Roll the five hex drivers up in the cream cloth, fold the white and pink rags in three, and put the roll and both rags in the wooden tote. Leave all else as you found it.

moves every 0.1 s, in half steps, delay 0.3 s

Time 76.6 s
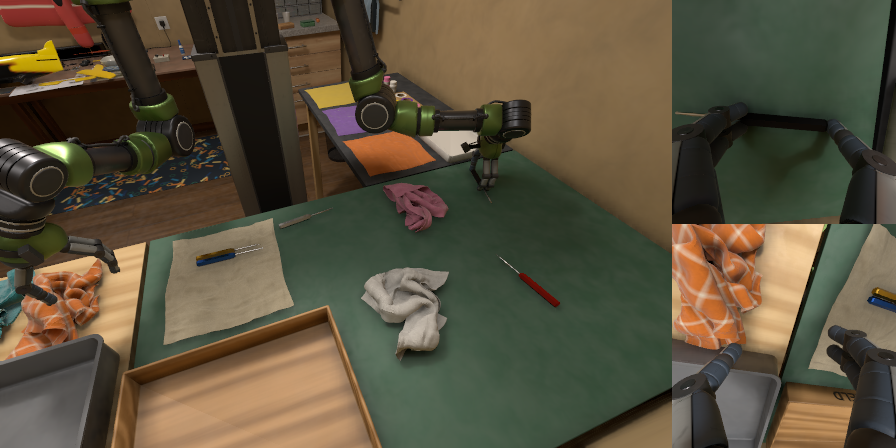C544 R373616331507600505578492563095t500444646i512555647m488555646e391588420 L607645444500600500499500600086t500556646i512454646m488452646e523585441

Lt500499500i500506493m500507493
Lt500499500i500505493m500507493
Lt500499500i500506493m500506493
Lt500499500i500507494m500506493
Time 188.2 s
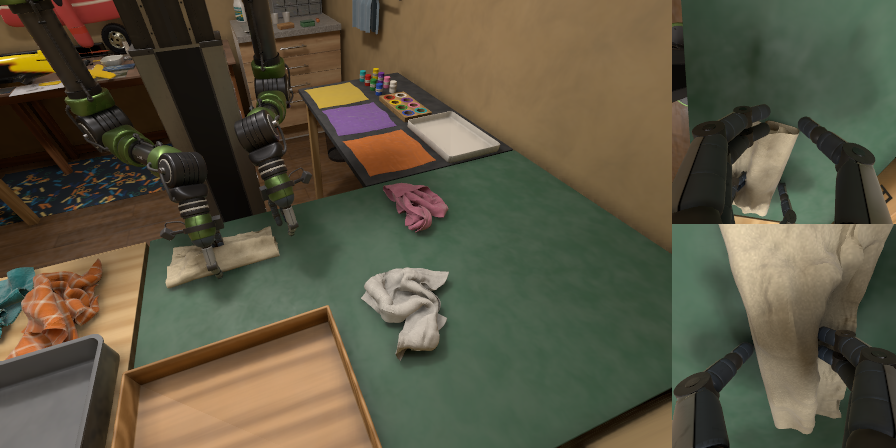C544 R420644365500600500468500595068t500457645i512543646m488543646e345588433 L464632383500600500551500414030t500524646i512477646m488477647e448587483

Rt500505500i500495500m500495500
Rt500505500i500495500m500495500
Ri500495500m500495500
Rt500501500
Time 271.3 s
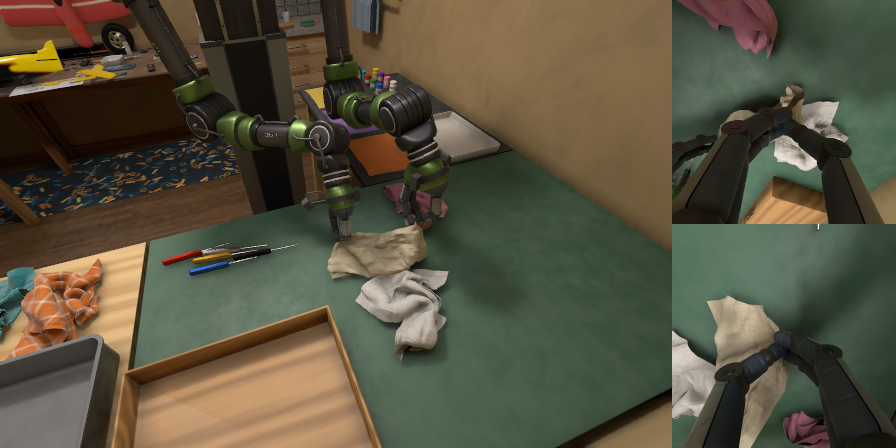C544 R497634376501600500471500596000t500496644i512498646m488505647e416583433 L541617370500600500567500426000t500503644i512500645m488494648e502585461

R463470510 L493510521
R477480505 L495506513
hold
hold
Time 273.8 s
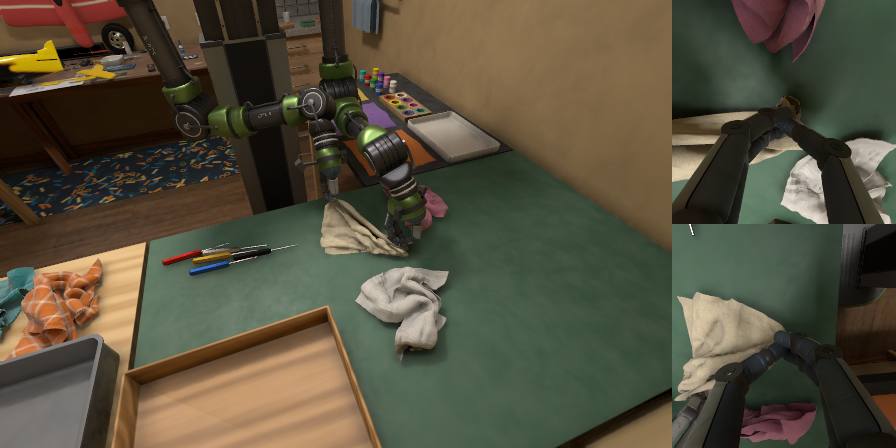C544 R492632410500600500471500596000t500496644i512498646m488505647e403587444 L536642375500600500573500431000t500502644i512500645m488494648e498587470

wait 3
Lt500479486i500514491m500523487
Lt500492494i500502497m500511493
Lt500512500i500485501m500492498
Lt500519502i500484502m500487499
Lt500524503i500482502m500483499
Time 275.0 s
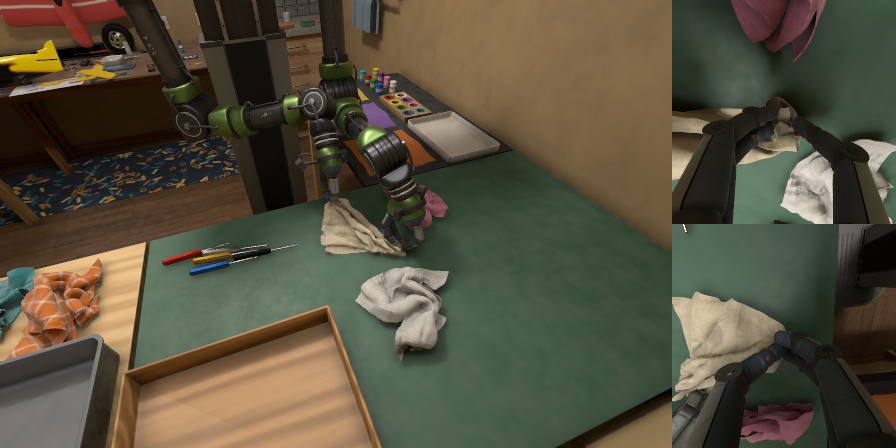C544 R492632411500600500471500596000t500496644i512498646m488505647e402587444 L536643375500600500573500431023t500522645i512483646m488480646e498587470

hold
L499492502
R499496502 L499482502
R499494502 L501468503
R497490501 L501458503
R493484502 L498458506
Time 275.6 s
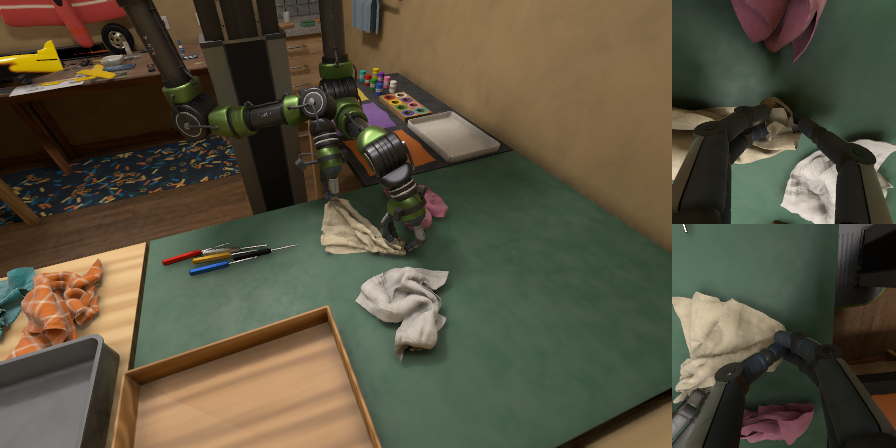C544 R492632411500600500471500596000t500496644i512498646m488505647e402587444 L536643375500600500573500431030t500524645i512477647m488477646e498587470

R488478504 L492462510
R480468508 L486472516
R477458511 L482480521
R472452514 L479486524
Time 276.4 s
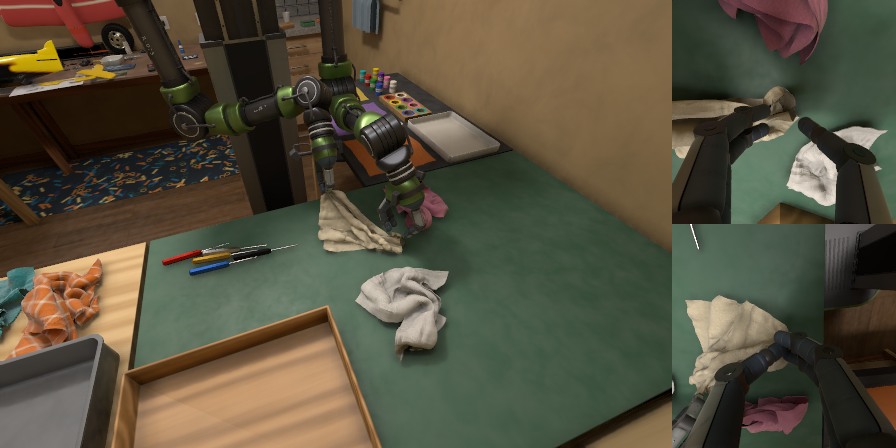C544 R488625412500600500471500596000t500496644i512498646m488505647e400588445 L534633378500600499573500431030t500524645i512477647m488477646e497588473

R480468510
R487480506
hold
hold
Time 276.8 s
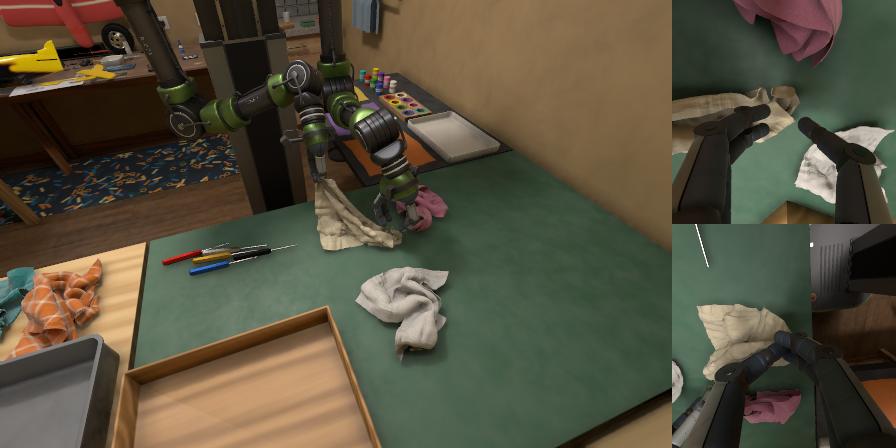C544 R484617414500600500471500596000t500496644i512498646m488505647e398588445 L531632381500600499573499431030t500524645i512477647m488477646e496588476

hold
L497500509t500497501i500504500m500503501
R499498502 L495504520t500497500i500504499m500502500
L490508535t500488497i500510497m500509498
L489510545t500497499i500503499m500503499
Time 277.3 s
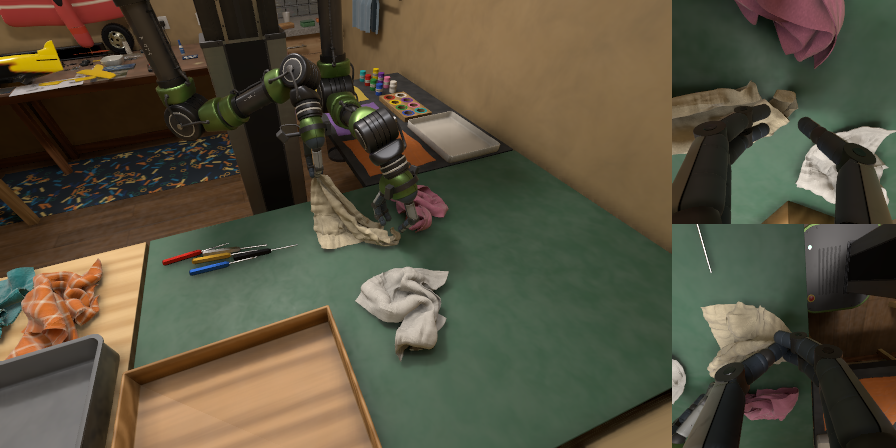C544 R482615415500600500471500596000t500496644i512498646m488505647e397588446 L531632382500600500573500431030t500524645i512477647m488477646e496588477

L486514552t500491497i500507498m500508498
L486512552t500504502i500497502m500498501
L488512547m500498501
L489508537
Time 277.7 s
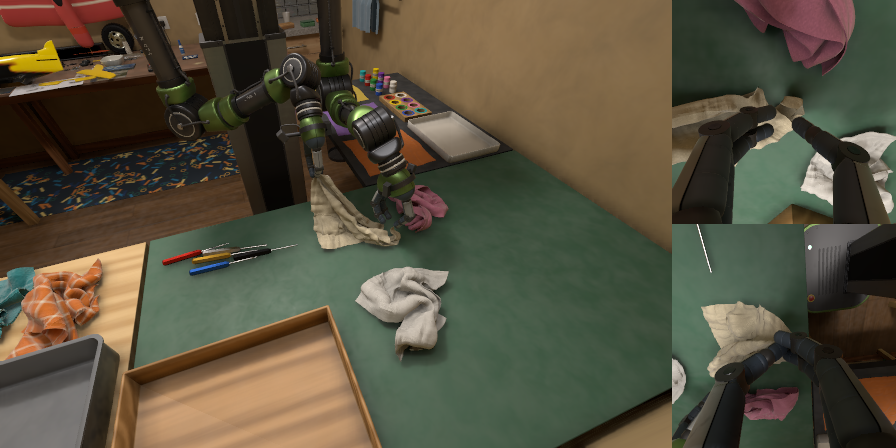C544 R483615415500600500471500596000t500496644i512498646m488505647e397588446 L530633386500600500573500431016t500516644i512484645m488483646e495588481

L493506525
Li500499500
hold
hold
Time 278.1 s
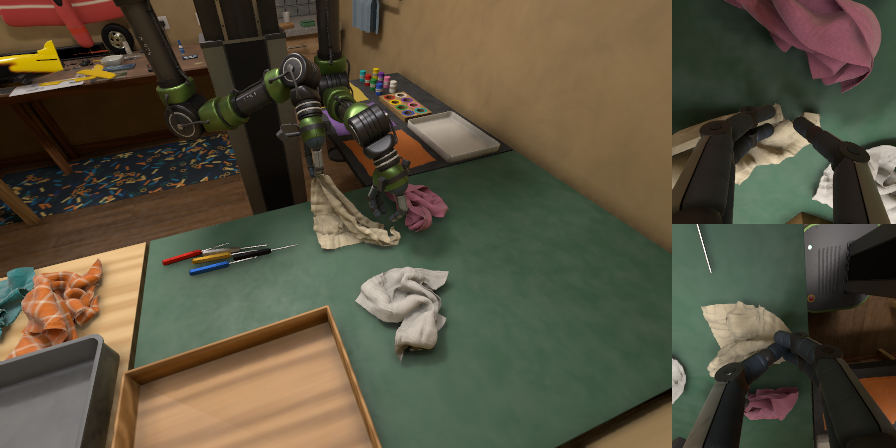C544 R483615415500600500471500596000t500496644i512498646m488505647e397588446 L528635393500600499573500431021t500519645i512482647m488482646e492588489

hold
R500500500 L496504501
R500504500 L491510501
R503508499 L487520502
R503512497 L483526500
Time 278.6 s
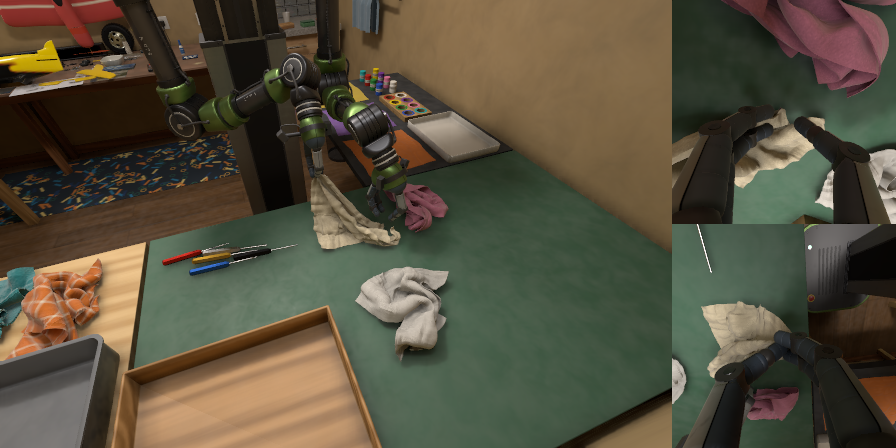C544 R483615415500600500471500596000t500496644i512498646m488505647e397588446 L528636395500600500573500431022t500520646i512481647m488481646e492588490

R506514496 L483528500
R506514496 L485526501
R505512498 L491524501
R503508499 L496522501
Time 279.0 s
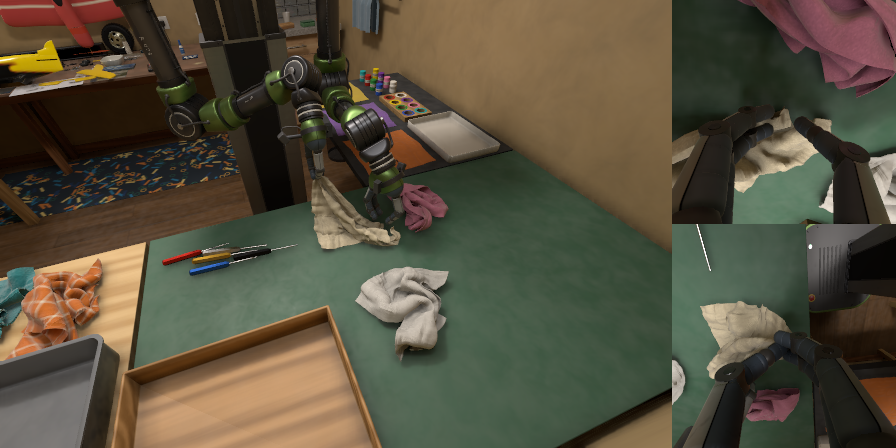C544 R483616414500600500471500596000t500496644i512498646m488505647e397588445 L526639395500600500573500431022t500520646i512481647m488481646e492588491

L497518501
L497512501
hold
L499502502
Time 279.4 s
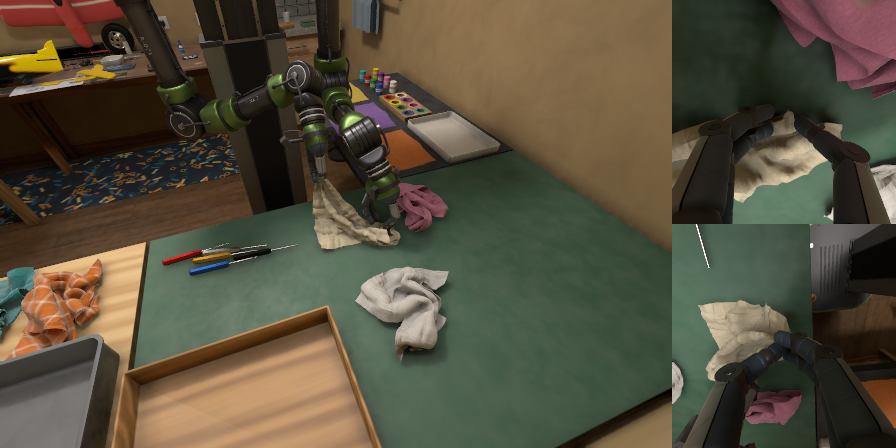C544 R484618413500600500471500596000t500496644i512498646m488505647e398588445 L524643395500600500573500431022t500520646i512481647m488481646e492588491

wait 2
Lt500495500i500506500m500504501
hold
Lt500494500i500506500m500505500
Lt500494500i500506500m500506500
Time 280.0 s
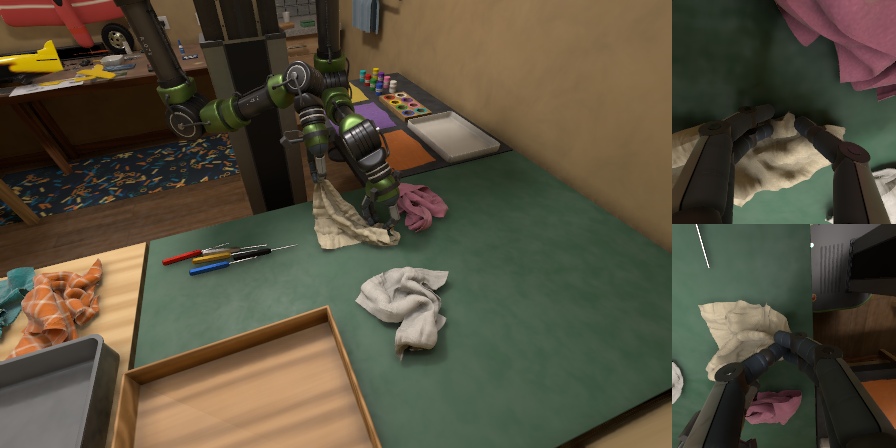C544 R484618413500600500471500596000t500496644i512498646m488505647e398588445 L524645395500600500573500431022t500520646i512481647m488482646e492588491

Lt500495500i500506500m500506500
Lt500494500i500506500m500505500
Lt500494500i500506500m500506500
Lt500494500i500506500m500506500
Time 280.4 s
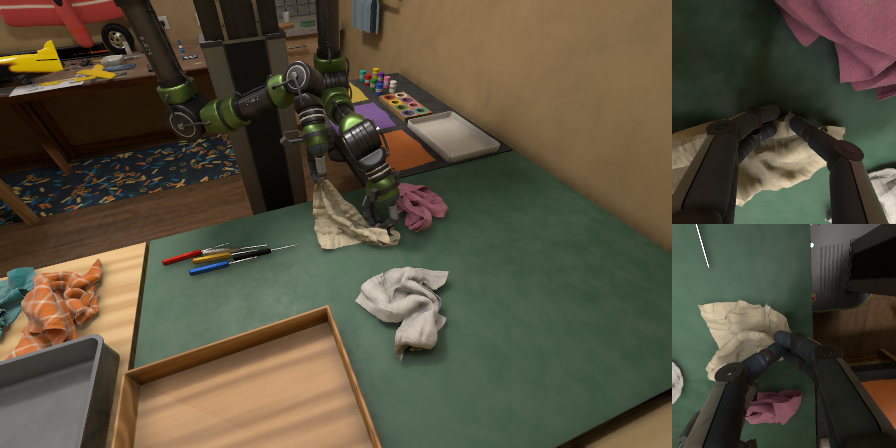C544 R484618413500600500471500596000t500496644i512498646m488505647e398588445 L524645395500600500573500431010t500514646i512487647m488486647e492588491

Lt500494499i500506499m500501499
Li500506499m500501499
Lt500494497i500504498m500506498
Lt500492496i500506497m500508498
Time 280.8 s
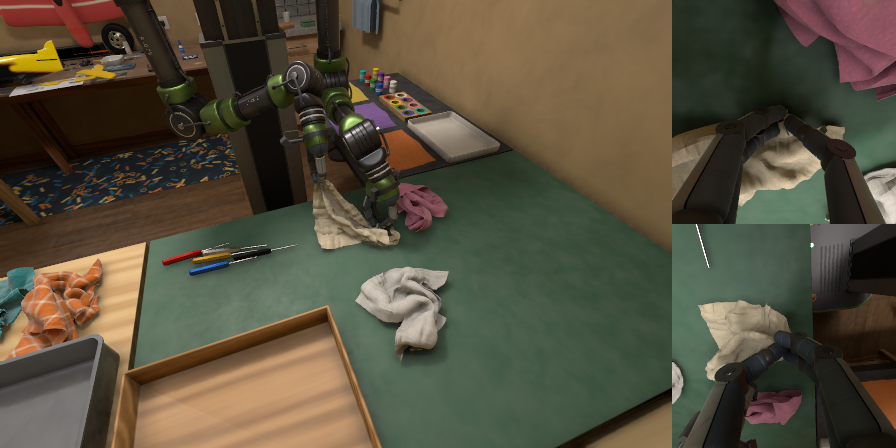C544 R484618413500600500471500596000t500496644i512498646m488505647e398588445 L524644395500600500573500431000t500509647i512494647m488489648e492588491

Lt500491495i500507496m500509497
Lt500491496
hold
Lm500506498
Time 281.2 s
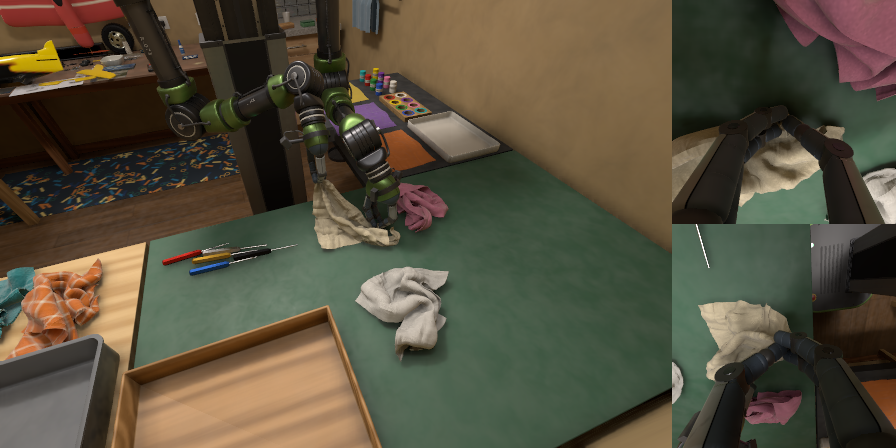C544 R484618413500600500471500596000t500496644i512498646m488505647e398588445 L524645395500600500573500431000t500506646i512495647m488492647e492588491

hold
hold
Lt500485492i500512494m500511495
Lt500477486i500519490m500518491
Lt500474483i500522488m500521489
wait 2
R493498489 L497490501
R485494476 L499478502
R479492457 L499460502
R474490442 L501446504500502500500
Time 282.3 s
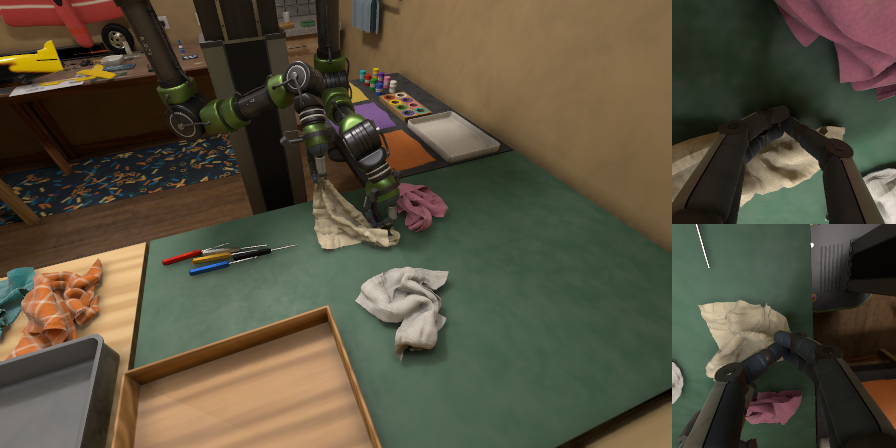C544 R484618413500600500471500596000t500496644i512498646m488505647e398588445 L524645395500600500573500431000t500505644i512497646m488494646e492588491

R474492436 L502438507500504500500
R476494435 L505436510500506500500
R478494435 L506434513500508500500
R478494435 L506434513502508501500
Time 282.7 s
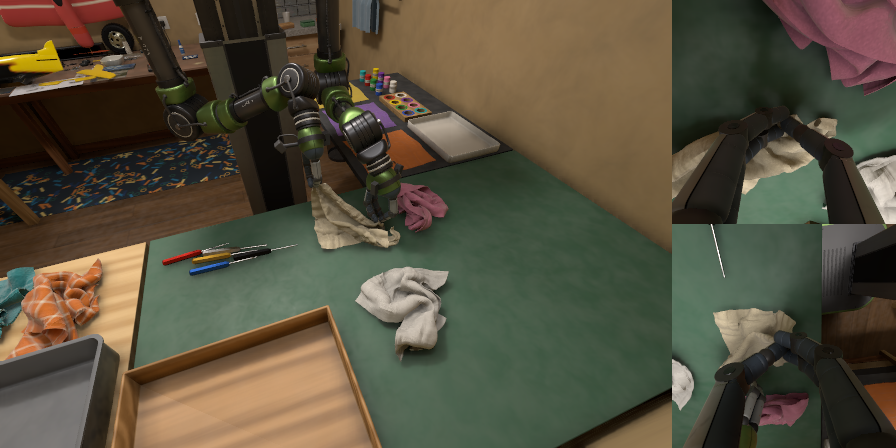C544 R481617406500600500471500596000t500496644i512498646m488505647e397588445 L525638395500600499572500431000t500505644i512497646m488494646e492588491

R478494435 L506434513502508501500
R480496436 L506436513500508500500
R483496445 L505444510
R485496457 L503456510500506500500
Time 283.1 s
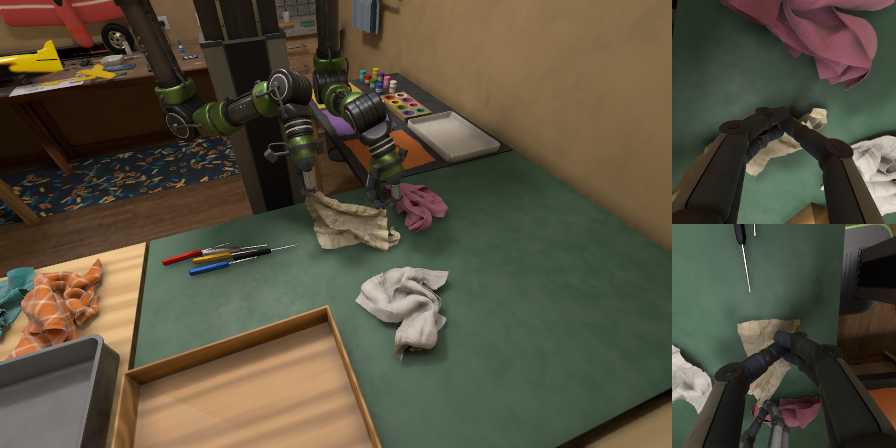C544 R478617395500600500471500596000t500496644i512498646m488505647e397588444 L526628397500600500569500428000t500504644i512497646m488494646e492588492

R490498475 L502474507
L501486504
hold
hold
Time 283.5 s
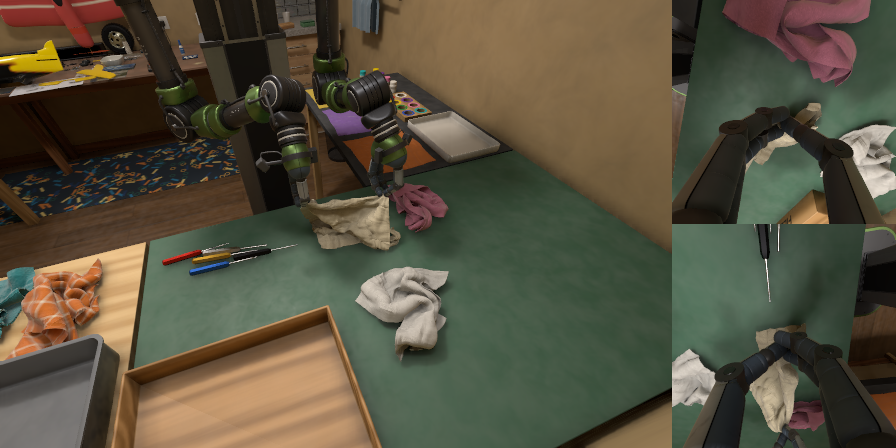C544 R475616386500600500471500596000t500496644i512498646m488505647e398588442 L527619398500600500567500426000t500504644i512497646m488494646e492588491

hold
hold
R503486492498500499500 L502484494498500499500
R506470483494500498500 L505468487494502498500
R511448470491498497500 L509444475491504497500
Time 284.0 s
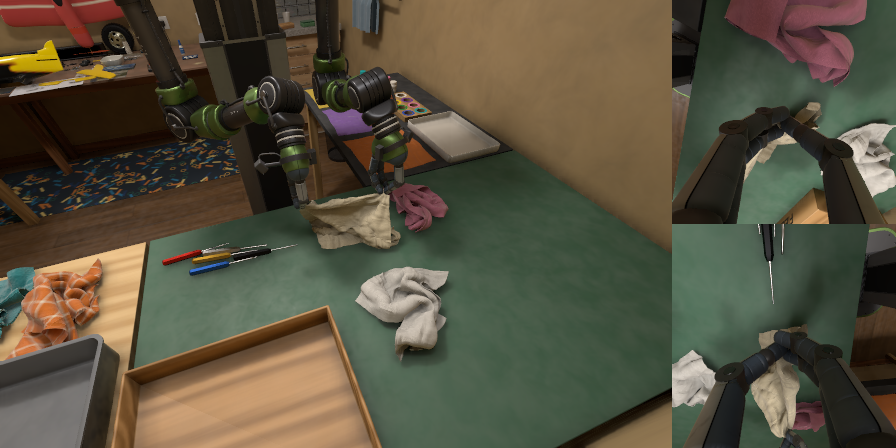C544 R475616385500600500471500596000t500496644i512498646m488505647e398588442 L527618399500600500566500425000t500504644i512497646m488494646e492588491

R512434460487496495500 L509428469487504495500
R514424454485496495500 L511414463486506493500
R515420452484496497500 L511410462486506493500
R515420452482496496500 L512410460483506494500
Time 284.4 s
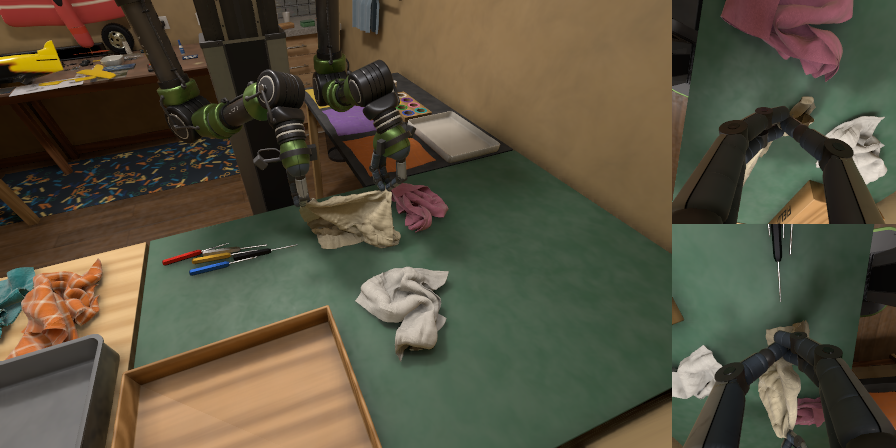C544 R476611382501600497471503596000t500496644i512498646m488505647e400587441 L528613396501600497565497424000t500504644i512497646m488494646e492588489

R515422452480498495500 L514414460483504494500
R514426454479498493500 L515420458479502493500
R516426455477500492500 L513424458477500492500
R513428456477500492500 L513428458477500492500
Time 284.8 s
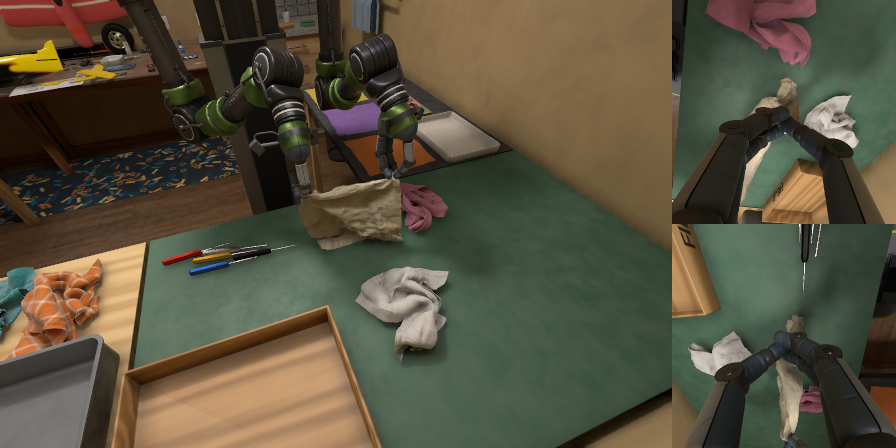C544 R479598373504599488468513594000t500496644i512498646m488505647e406586437 L530598389504599488563488423000t500504644i512497646m488494646e494588482

R514428454477500492500 L513428458477500492500
R513430456477500492500 L513430458477500492500
R514430454475500491500 L513430458475500491500
R513430456475500491500 L513430458475500491500
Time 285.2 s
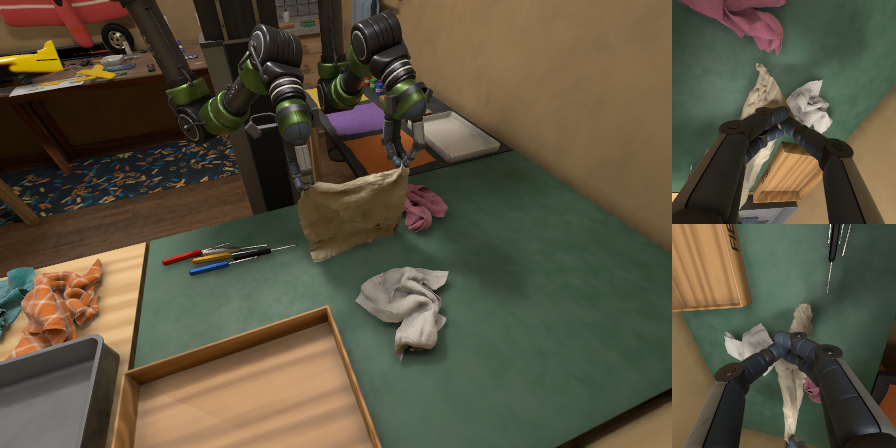C544 R482586365508597476469525592000t500496644i512498646m488505647e410585434 L533586382508597476562476425000t500504644i512497646m488494646e496588475

R513430456477500492500 L512430460475500491500
R511440463481500493500 L510440465479500493500
R510454472485500495500 L507452473485500495500
R504472482 L505470485491500497500
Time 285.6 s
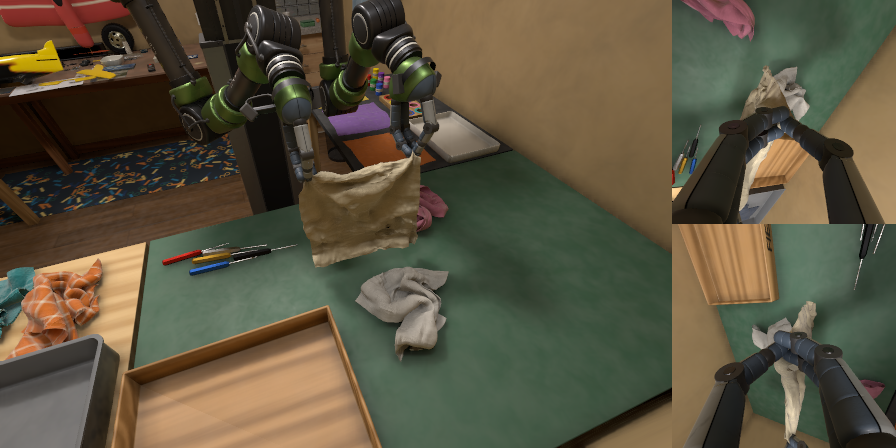C544 R484575357512592463470539587000t500496644i512498646m488505647e414584431 L535575374512592463560464429000t500504644i512497646m488494646e498587469

R501486492494500498500
hold
L497498501
hold
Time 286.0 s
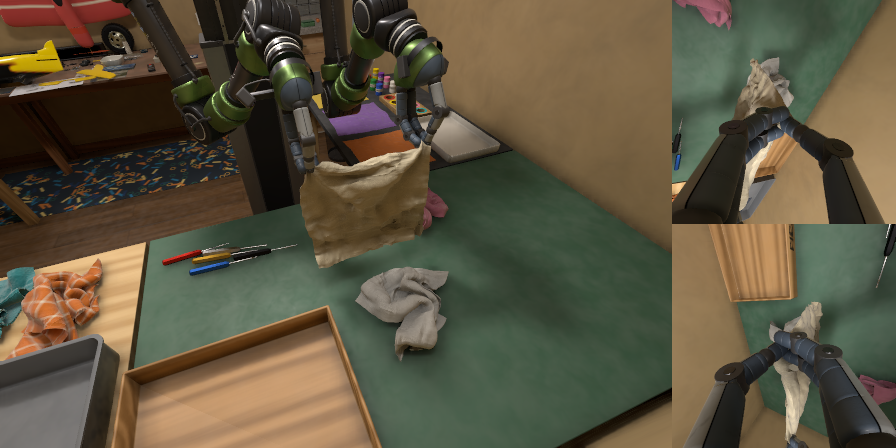C544 R486568352515589456472546584000t500496644i512498646m488505647e418582428 L537567369515589456559456432000t500504644i512497646m488494646e500586465

hold
R499498502
hold
hold
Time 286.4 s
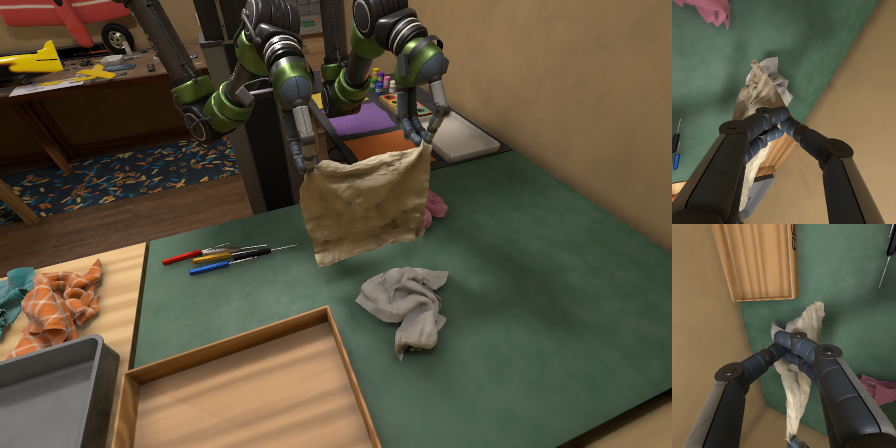C544 R486567352515588456472547584000t500496644i512498646m488505647e418582428 L537567369515588456559456432000t500504644i512497646m488494646e500586464

L497500503
hold
hold
L497498501
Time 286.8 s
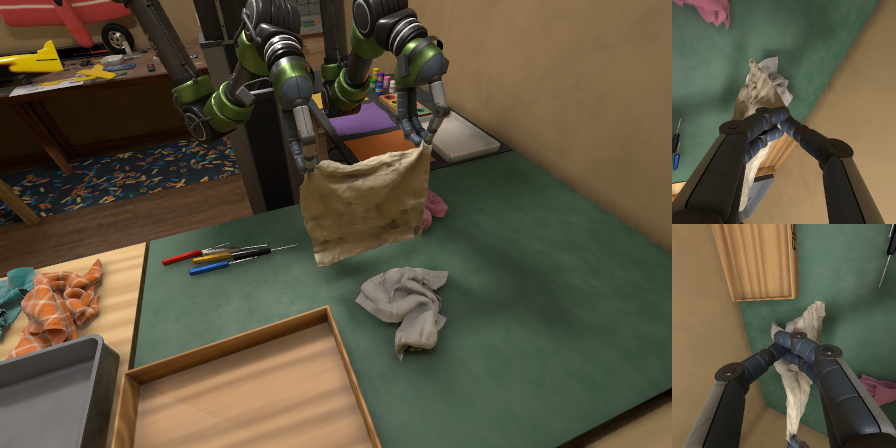C544 R486567352515588456472547584000t500496644i512498646m488505647e418582428 L537567369515588456559456432000t500504644i512497646m488494646e500586465

hold
hold
hold
hold
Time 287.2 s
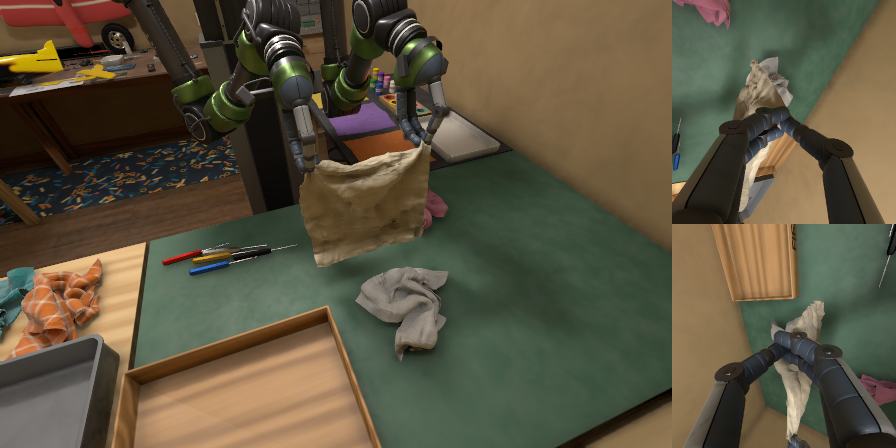C544 R486567352515588456472547584000t500496644i512498646m488505647e418582428 L537567369515588456559456432000t500504644i512497646m488494646e500586465

hold
hold
hold
hold
R499504496 L501502496
